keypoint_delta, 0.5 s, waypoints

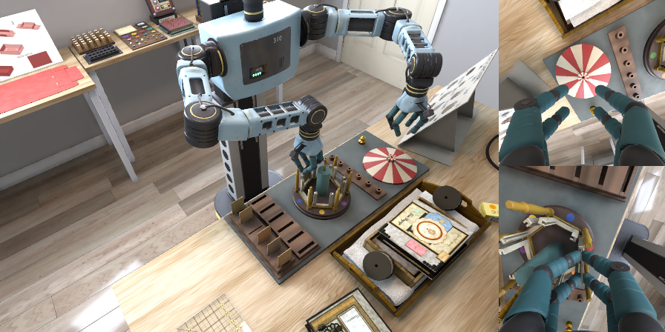R 133 748 728, 0 100 0, -77 0 63, 0, tips 19 -7 131, 19 5 131, -19 7 130, -19 -6 131. L 454 682 816, 0 100 0, -99 0 -17, 36, tips 19 26 131, 19 -26 131, -19 -26 131, -19 26 131. Base. Camera 870, -5 71 70, 100 7 0

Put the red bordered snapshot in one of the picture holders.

R499502500506500496497501504t500494500i500506501m500506500r500494500 L500500500504500500495500500t500500500i500501500m500500500r500500500 B500500500
